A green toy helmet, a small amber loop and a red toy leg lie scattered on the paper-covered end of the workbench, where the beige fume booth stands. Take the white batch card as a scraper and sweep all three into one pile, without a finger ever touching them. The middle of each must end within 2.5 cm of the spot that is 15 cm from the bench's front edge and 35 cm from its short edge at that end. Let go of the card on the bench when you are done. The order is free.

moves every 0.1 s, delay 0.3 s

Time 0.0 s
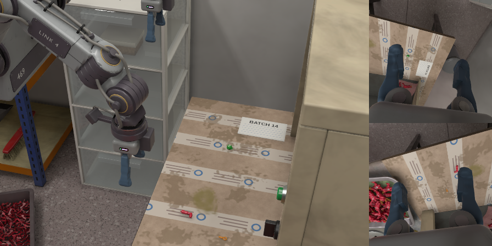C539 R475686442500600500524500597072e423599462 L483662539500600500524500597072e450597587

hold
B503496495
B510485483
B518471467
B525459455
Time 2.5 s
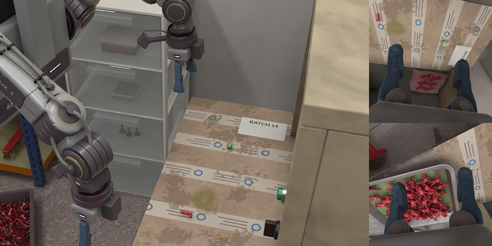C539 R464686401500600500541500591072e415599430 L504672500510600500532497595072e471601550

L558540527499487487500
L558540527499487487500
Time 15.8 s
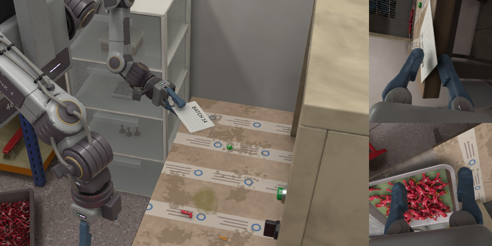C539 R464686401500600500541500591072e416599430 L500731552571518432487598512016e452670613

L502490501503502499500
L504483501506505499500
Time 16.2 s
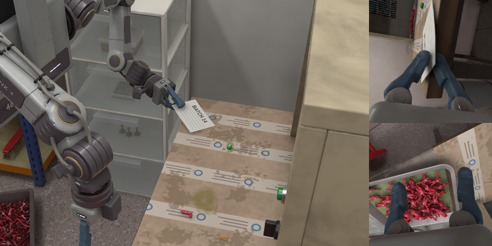C539 R464686401500600500541500591072e415599430 L500730552571518432487598512002e453669613

L524465493515516501500
L531472488516517502500
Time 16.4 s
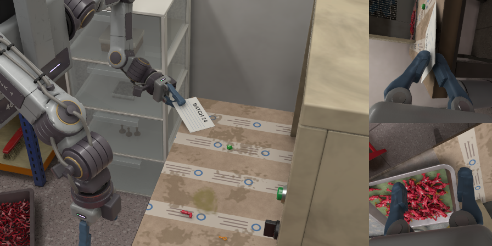C539 R463686400500600500541500591072e415599430 L501727552569520431488598516002e454666613

L536479484517518503500e529448475
L538483482517518503500e527455472
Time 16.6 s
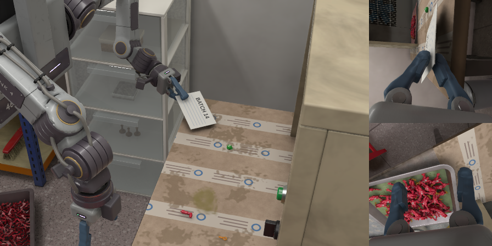C539 R464686401500600500541500591072e416599430 L503721552564525427490597524002e459657612

L539484482518519503500
L539485482518518502500
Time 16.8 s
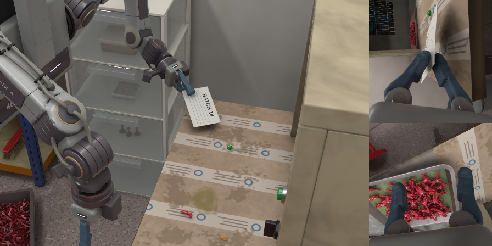C539 R464686401500600500542500591072e416599430 L507718551559530425491595530002e464647610

L537485483518518501500
L536487485518518500500
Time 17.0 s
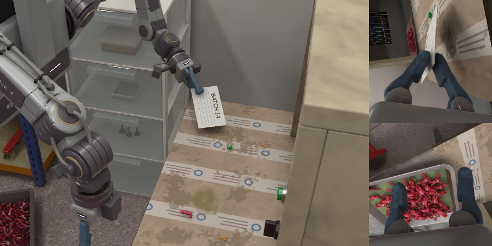C539 R464686401500600500541500591072e416599430 L514714547549539422494591542002e468640606

L533490485517517500500
L529495486516516499500
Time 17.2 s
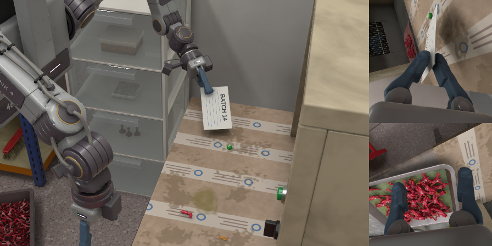C539 R464686401500600500542500591072e415599430 L520712545540547422498586551002e472634601

L523500487513513499500
L516504490510510499500
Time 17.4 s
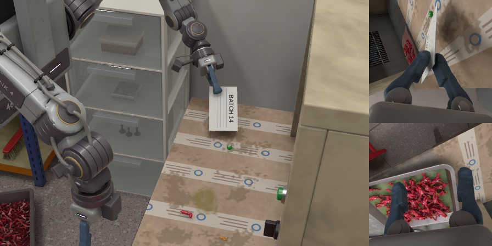C539 R464686401500600500541500591072e415599430 L526710542532555423503581559002e475630596

L509505494506506499500
L504503497
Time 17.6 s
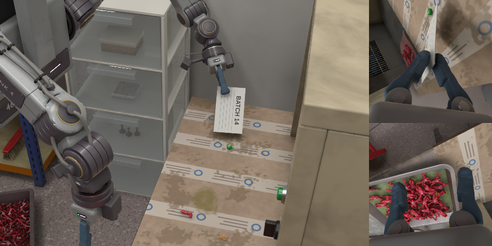C539 R464686401500600500541500591072e415599430 L530709540526561425509575565002e478628591

hold
hold
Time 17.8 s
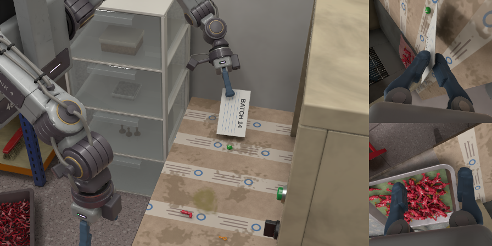C539 R464686400500600500541500591072e415599430 L533710538522565427513572568002e481628587

hold
L499506496
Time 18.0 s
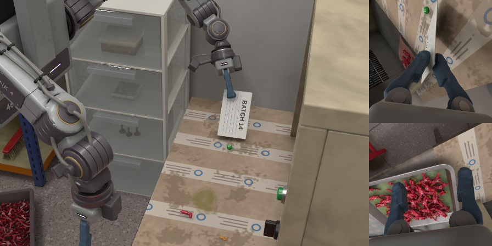C539 R464686401500600500541500591072e415599430 L534710538521566428514571569002e482628586

L498511492
L497511485
L496508480
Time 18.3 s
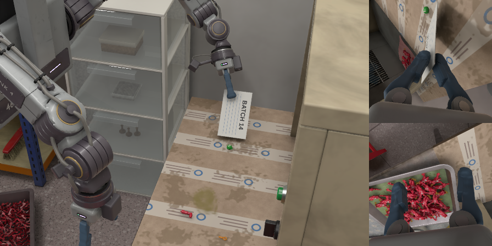C539 R464686401500600500541500591072e415599430 L534710538521566428514571569002e482628586

L495504474
L493502469
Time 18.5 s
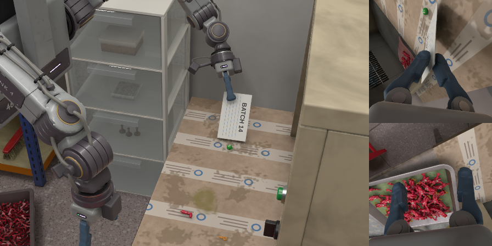C539 R464686401500600500542500591072e415599430 L533712537521566428514571569002e483629585

L492500464
L492500461
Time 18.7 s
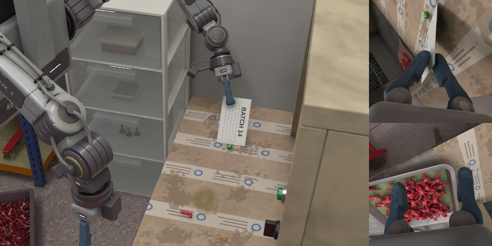C539 R464686401500600500542500591072e415599430 L533713533521566428514571569002e484630584

L491500460
L492500459
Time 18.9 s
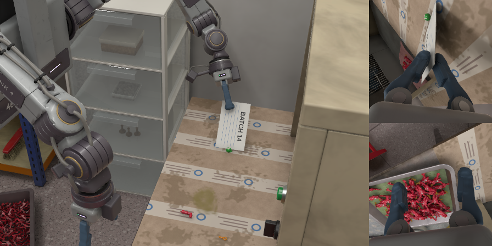C539 R464686401500600500542500591072e415599430 L532714529522566428514571569002e485629582

L491500458
L491500459
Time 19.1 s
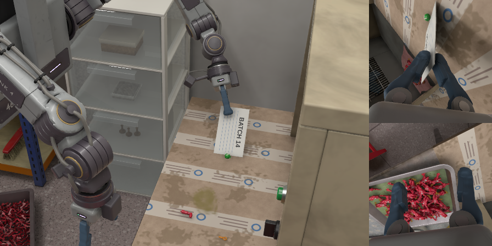C539 R464686401500600500542500591072e415599430 L530714522521566428514571569002e486629579

L491500460
L492499463
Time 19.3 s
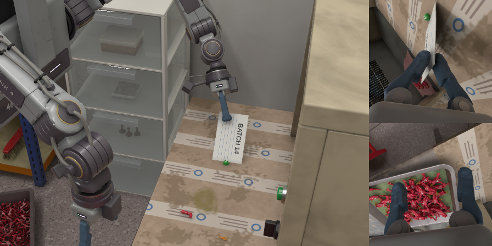C539 R464686401500600500541500591072e415599430 L529714516521566428514571569002e487628576

L494499470
L496498477
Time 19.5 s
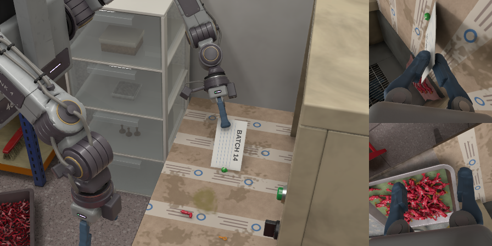C539 R464686401500600500542500591072e415599430 L528714509521566428514571569002e488628572

L499490488502503499500
L501481494505506499500
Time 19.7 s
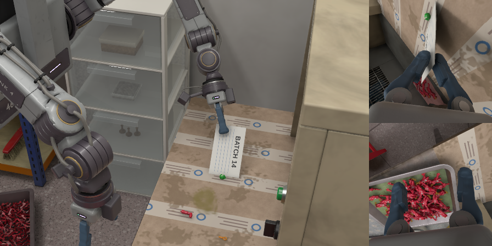C539 R464686401500600500541500591072e415599430 L527714504521566428514571569002e489628568

L499473492509510498500
L494471482511513497500
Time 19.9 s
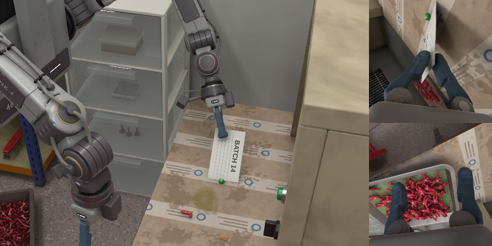C539 R464686401500600500541500591072e415599430 L526714500521566428514571569002e490628565

L483476466512514495500
L474483452512515494500
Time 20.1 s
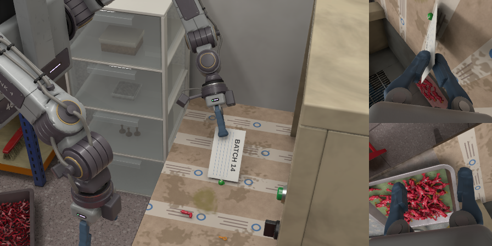C539 R464686401500600500541500591072e415599430 L526711499519568429517569571002e489626564

L467489443512514494500
L463492439512515494500
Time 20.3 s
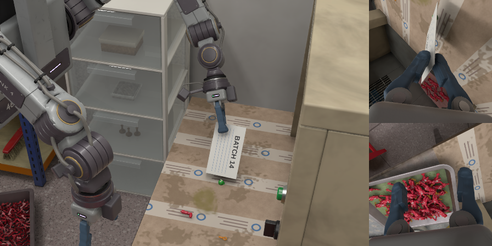C539 R464686401500600500541500591072e415599430 L525706497516572432523564573002e488621562

L462493438512514495500
L462494439511514495500
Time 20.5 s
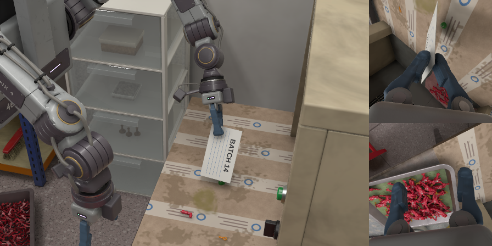C539 R464686401500600500542500591072e415599430 L523704491514575435529560575002e486617556

L464497442511514494500
L467501447511514494500
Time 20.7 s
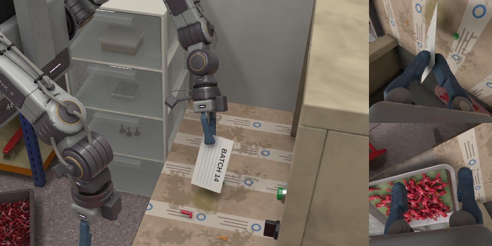C539 R464686401500600500542500591072e415599430 L516702479511579440539552576002e483614547

L475506460509513494500
L483509473507510495500
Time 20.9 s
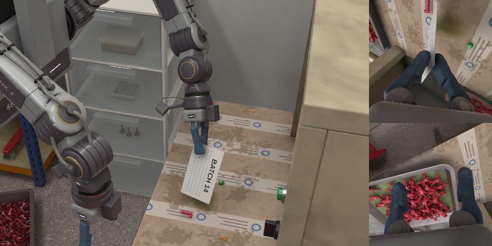C539 R464686401500600500542500591072e415599430 L510701470508583444546546576002e480613538

L492507486
hold
